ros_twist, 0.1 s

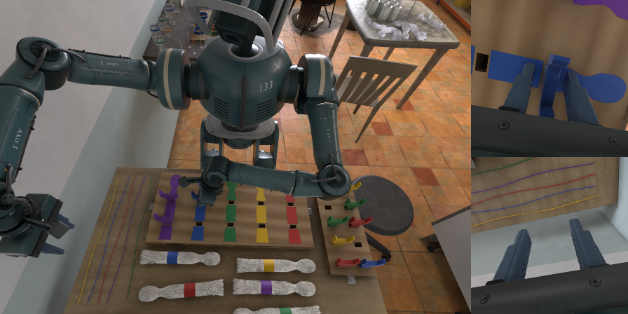R 515 -405 221, -1 0 -100, 100 1 -1, 46. L 320 -131 26, 0 -34 -94, -100 -1 0, 34. Base. Camera 650 -20 771, -56 0 -83, -3 100 2

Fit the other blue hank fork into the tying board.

right_twist: {linear: {x: 0.000, y: 0.000, z: 0.000}, angular: {x: 0.00, y: 0.00, z: 0.00}}
right_gripper: {position: 0.046}
left_twist: {linear: {x: -0.005, y: 0.023, z: 0.008}, angular: {x: 0.00, y: 0.00, z: 0.00}}
left_gripper: {position: 0.034}
cmd_vel: {linear: {x: 0.000, y: 0.000}, angular: {z: 0.00}}
